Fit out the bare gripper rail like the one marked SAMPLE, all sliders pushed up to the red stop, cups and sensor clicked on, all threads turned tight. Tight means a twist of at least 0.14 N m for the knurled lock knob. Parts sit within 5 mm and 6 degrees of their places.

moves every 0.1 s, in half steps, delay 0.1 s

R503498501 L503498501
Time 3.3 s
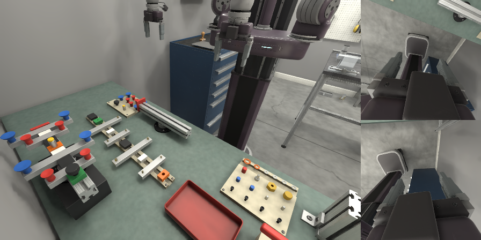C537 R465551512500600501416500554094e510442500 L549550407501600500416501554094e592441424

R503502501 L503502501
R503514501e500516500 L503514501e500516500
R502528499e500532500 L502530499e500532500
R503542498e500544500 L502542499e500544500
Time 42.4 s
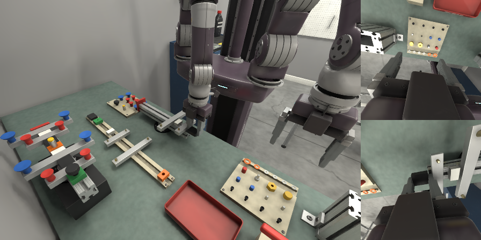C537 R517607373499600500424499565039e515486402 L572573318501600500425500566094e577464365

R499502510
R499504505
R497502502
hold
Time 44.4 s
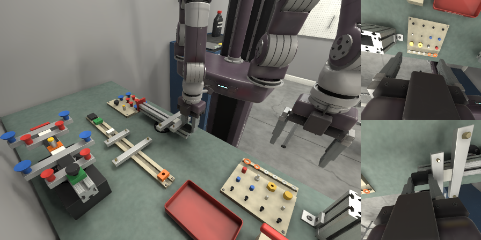C537 R511607377500600500424500565039e511485404 L572573318501600500425500566094e577464365

R492500510
R492500510
R490500511
R489500509
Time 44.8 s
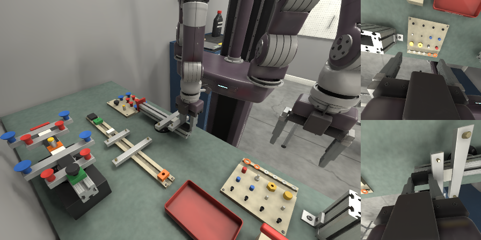C537 R510607379500600500424500565039e510484404 L572573318501600500425500566094e577464365

R490500511
R490500511
R490500511
R492500510500500500510
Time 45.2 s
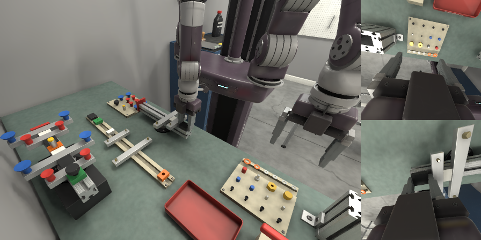C537 R508607381500600500424500565039e509484405 L572573318501600500425500566094e577464365

hold
R498500504
hold
hold
hold
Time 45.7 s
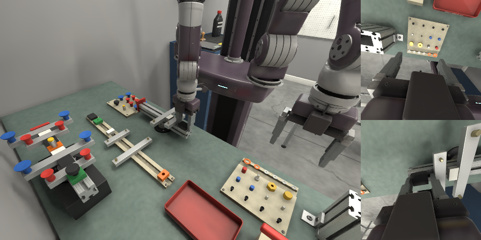C537 R507607381500600500424499565049e509484405 L572573318501600500425500566094e577464365

R500482500
R497466495
R490458471
R480460442500500500486
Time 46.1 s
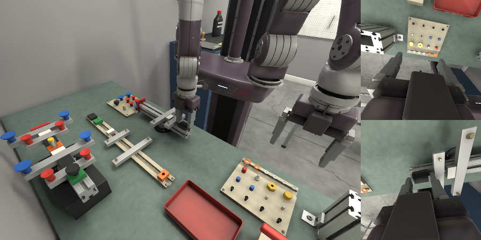C537 R506601378499600500424500565049e508481407 L572573318501600500425500566094e577464364

R469476416
R464492400
R463506394
R463516394
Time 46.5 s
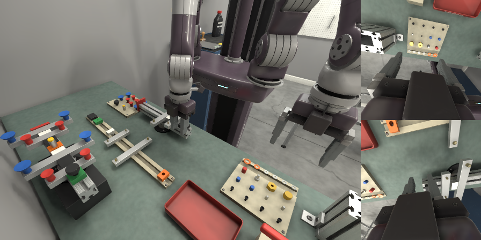C537 R499599358500600501424499565035e504486400 L572573318501600500425500566094e577464365

R464526396
R465534402
R470542418
R476544433
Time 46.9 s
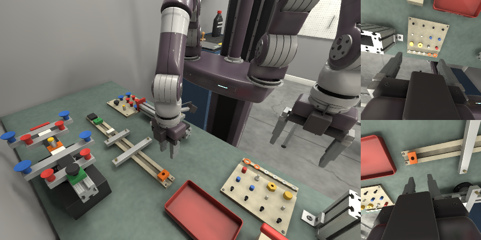C537 R491606337499600502424499565035e500503389 L572573318501600500425500566094e577464365

R483536456
R490526476
R497514490
hold
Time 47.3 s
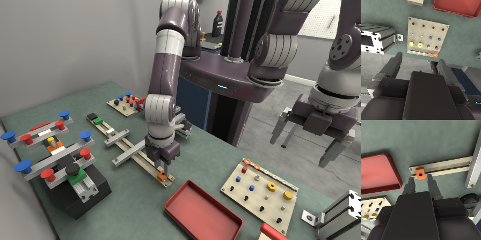C537 R489612330499600501424499565035e499512385 L572573318501600500425500566094e577464365

hold
hold
R499510503
R499522503497500499500
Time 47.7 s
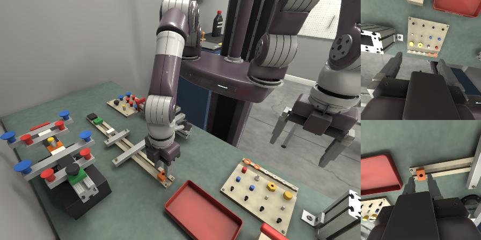C537 R489613330499600500424499565035e499513384 L572573318501600500425500566094e577464365

R499528503
R499528503
R499524503
R501516502
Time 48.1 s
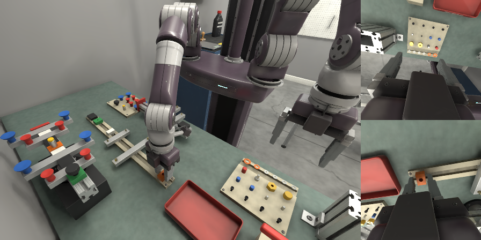C537 R489619330499600500424500565035e498517384 L572573318501600500425500566094e577464365

R501510502
R501504502
R499500503
R499498503500500500465
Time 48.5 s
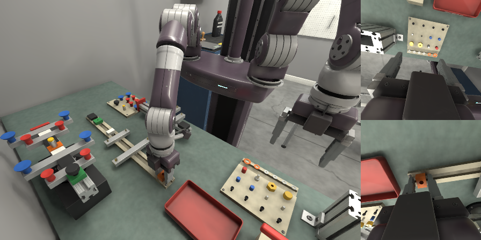C537 R489621330499600499424500565035e498518383 L572573318501600500425500566094e577464365

R499498503
hold
hold
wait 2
R499484503
